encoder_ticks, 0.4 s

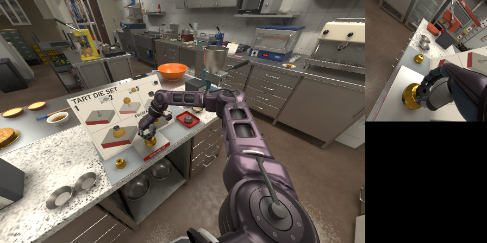R joints 90 57 -98 85 119 -57 -54, 522 -218 90, 0 -1 -100, 32 95 -1, 22, tips 13 22 104, 20 56 105, 5 57 105, -8 34 50, -18 33 45. Torso joints 682. Base. Head -43 41. Camera 113 -60 532, 56 -51 -65, -68 -74 0
3068,2700,932,3020,3406,1401,1436,22,13,22,104,20,56,105,5,57,105,-8,34,50,-18,33,45,682,0,0,2048,1562,2512

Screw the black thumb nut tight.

3182,2759,780,3253,2937,1576,2285,7,14,37,100,19,49,103,5,49,102,-8,35,48,-18,34,43,681,0,0,2048,1563,2512
